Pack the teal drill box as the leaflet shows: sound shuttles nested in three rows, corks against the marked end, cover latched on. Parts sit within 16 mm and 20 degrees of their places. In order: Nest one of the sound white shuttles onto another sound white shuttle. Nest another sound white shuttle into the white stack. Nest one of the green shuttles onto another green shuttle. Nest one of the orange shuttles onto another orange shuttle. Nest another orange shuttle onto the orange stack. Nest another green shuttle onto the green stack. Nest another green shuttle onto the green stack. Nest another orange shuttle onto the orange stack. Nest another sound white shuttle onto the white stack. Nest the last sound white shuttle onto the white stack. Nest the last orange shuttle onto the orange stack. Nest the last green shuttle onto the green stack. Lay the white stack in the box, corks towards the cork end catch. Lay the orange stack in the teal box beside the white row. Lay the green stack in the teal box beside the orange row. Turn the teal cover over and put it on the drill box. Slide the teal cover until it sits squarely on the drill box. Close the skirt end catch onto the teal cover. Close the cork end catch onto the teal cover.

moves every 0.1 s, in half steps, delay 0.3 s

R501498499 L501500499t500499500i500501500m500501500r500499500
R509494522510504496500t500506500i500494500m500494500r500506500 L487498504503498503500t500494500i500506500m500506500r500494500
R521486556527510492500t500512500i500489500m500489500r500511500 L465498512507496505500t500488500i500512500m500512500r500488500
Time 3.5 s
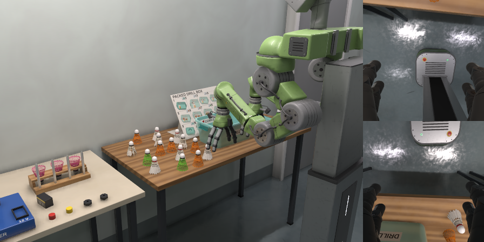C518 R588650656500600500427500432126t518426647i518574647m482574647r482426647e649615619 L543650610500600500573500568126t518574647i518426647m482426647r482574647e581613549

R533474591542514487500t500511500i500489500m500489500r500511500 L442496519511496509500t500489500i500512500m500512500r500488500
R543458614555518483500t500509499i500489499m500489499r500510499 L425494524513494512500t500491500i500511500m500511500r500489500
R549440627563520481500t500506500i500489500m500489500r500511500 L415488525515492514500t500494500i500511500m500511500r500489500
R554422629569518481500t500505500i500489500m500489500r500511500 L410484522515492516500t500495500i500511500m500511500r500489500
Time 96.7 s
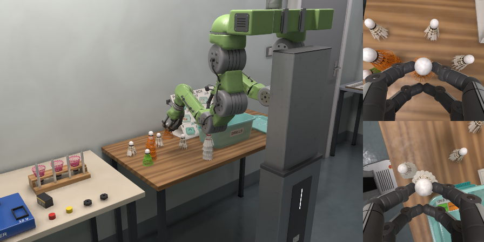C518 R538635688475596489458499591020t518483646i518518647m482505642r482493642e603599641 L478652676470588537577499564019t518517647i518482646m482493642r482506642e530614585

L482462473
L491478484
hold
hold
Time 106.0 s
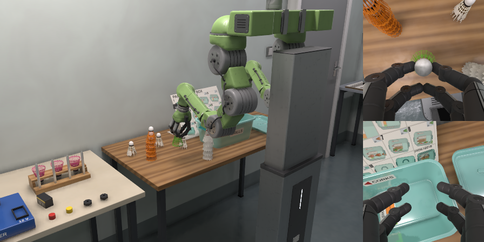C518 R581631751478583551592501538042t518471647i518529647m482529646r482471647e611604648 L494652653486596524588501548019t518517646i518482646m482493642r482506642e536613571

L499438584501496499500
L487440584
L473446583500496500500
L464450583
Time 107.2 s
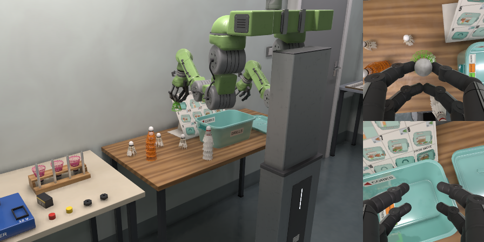C518 R581631751478583551592501538042t518471647i518529647m482529646r482471647e611604647 L489619702486597522584500554019t518517646i518482646m482493642r482506642e521586619

hold
L499498496
hold
hold
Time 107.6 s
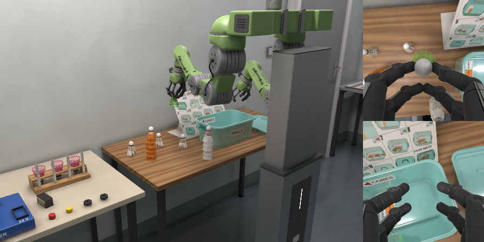C518 R581631751478583551592501538042t518471647i518529647m482529646r482471647e611604647 L485616707485596522584500555019t518517646i518482646m482493642r482506642e519582624

L499500496
L499502496
L499500496
hold
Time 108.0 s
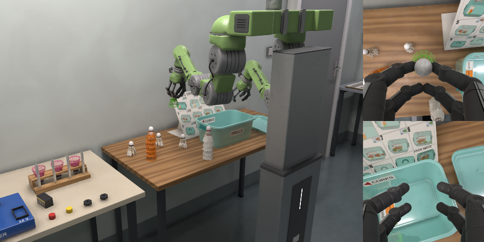C518 R581631751478583551592501538042t518471647i518529647m482529646r482471647e611604647 L485616707485596523583500555019t518517646i518482646m482493642r482506642e519582624

hold
B500498499
B502494496
B503487492
B505480488
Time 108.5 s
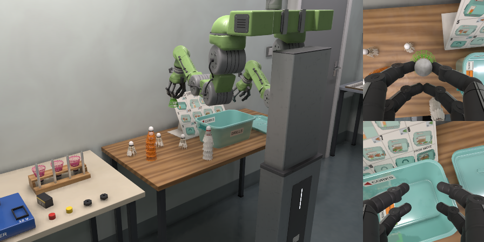C518 R581631751478583551592501538042t518471647i518529647m482529646r482471647e611604647 L485616707485596523583500555019t518517646i518482646m482493642r482506642e519582624

B507473484
R507502505 B509467480
B509461476
B510455473
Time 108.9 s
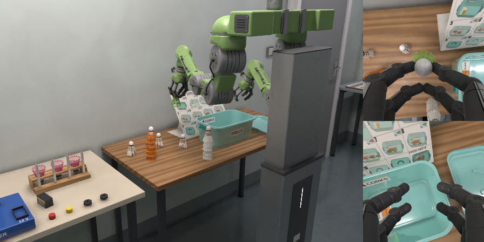C518 R587630754479583552593501536042t518471647i518529647m482529646r482471647e616604651 L490616712486596523585500553019t518517646i518482646m482493642r482506642e523582630

B512451470
B513447467
B513443465
B514440463
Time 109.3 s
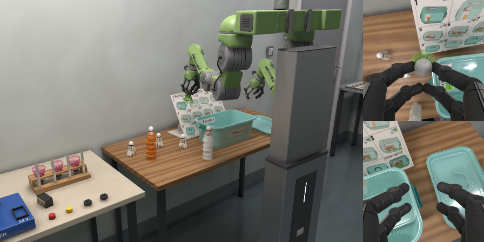C518 R609631768483583553595501530042t518471647i518529647m482529646r482471647e630604662 L509617733487596524588500548019t518517646i518482646m482493642r482506642e536582647

B514438462
B514437461
B515436461
B515436461
